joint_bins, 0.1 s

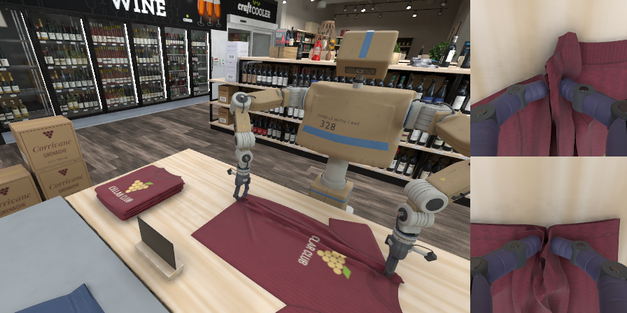R joints 89 36 -124 89 -55 -1 -36, 394 -314 814, 0 0 -100, -100 0 0, 6, tips 0 -15 143, 0 8 142. L joints 89 33 -124 89 -54 -2 -34, 394 299 814, 1 0 -100, 100 -1 1, 8, tips 0 16 143, 0 -8 141. Torso joints 547. Base. Camera 1120 186 1469, -72 -54 -44, -61 79 3

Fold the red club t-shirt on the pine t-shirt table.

128 128 128 128 128 128 128 26 128 127 129 128 130 129 128 128 128 128 128 128 128 26 128 129 128 128 126 129 128 128 128 128
